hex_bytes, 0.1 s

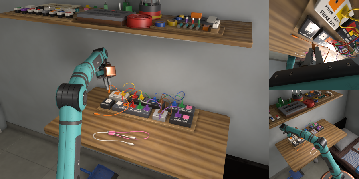R -165 711 1320, 24 88 -42, 86 0 51, 10. Base. Camera 864, 0 48 88, 100 -1 0

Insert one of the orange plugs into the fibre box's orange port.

8998F87CF7737AC727FF4800800800
